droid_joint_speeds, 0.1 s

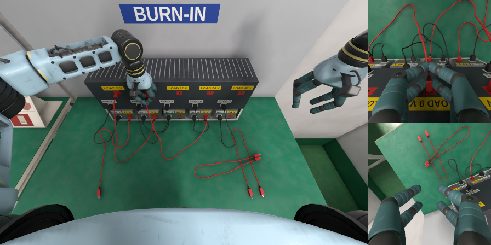R joints 103 80 -82 116 101 -107 -27, 389 -348 349, 1 0 -100, 42 91 0, 29, tips 19 -23 131, 19 22 131, -19 22 131, -19 -23 131. L joints 94 37 -98 89 93 -84 -39, 521 156 222, 3 -1 -100, 2 100 -1, 0, tips 19 3 129, 19 -6 130, -19 -11 130, -19 10 130. Torso joints 764. Base. Head 0 57. Camera 122 -1 651, 55 0 -84, 0 -100 0

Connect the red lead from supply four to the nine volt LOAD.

[0.00, -0.01, 0.00, -0.01, 0.00, 0.00, 0.00, 0.74, 0.000, 0.000, 0.000, 0.000, 0.000, 0.000, 0.000, 0.000, 0.000, 0.000, 0.000, 0.000, -0.03, -0.09, 0.01, -0.19, 0.00, 0.00, -0.10, 1.00, 0.000, 0.000, 0.000, 0.000, 0.000, 0.000, 0.000, 0.000, 0.000, 0.000, 0.000, 0.000, 0.000, 0.000, 0.000, 0.00, 0.00, 0.00]
